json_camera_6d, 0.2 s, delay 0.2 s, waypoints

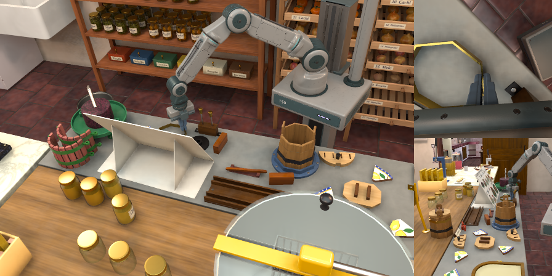R -106 -47 1695, 8 73 68, 89 -36 29, 2. Base. Camera 1127, -8 -73 -68
{"arm": {"position": [-0.106, -0.047, 1.695], "rotation": [-0.456, -0.580, 0.675, 0.887, -0.360, 0.289], "gripper": 0.002}, "base": [0.000, 0.000, 0.000]}

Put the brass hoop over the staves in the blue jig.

{"arm": {"position": [-0.090, -0.078, 1.652], "rotation": [-0.458, -0.574, 0.678, 0.886, -0.357, 0.297], "gripper": 0.000}, "base": [0.000, 0.000, 0.000]}
